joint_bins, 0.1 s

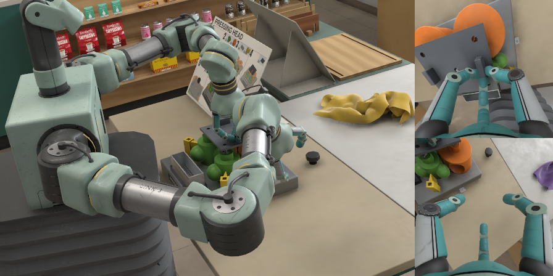R joints 87 45 -77 120 -118 73 -79, 501 -67 210, 32 55 -77, 74 -65 -16, 77, tips 0 -46 147, 41 24 147, -40 23 147. L joints 94 36 -87 122 -132 121 -19, 429 154 158, 10 9 -99, 46 -88 -4, 5, tips 0 9 144, 3 -11 143, -9 -6 142. Torso joints 348. Base. Camera 231 -1276 950, 8 88 -48, 98 -15 -12

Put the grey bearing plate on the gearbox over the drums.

128 128 128 128 128 128 128 139 128 128 128 128 128 128 128 128 128 127 128 127 128 127 127 128 50 128 128 128 128 128 128 128 128 128 128 128 128 128
